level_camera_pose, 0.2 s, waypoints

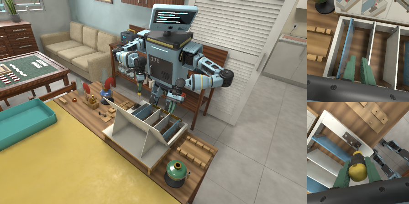R -60 688 1113, -1 100 0, -26 -1 96, 32. L 178 753 925, -25 84 -48, -78 13 62, 13. Base. Camera 942, 4 59 80, 100 -7 0
R485672528499600500474499596032 L544688481475584452422513562013 B500500500

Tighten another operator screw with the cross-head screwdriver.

R485673528499600500520500598000 L544688481475584452422512562013 B500500499
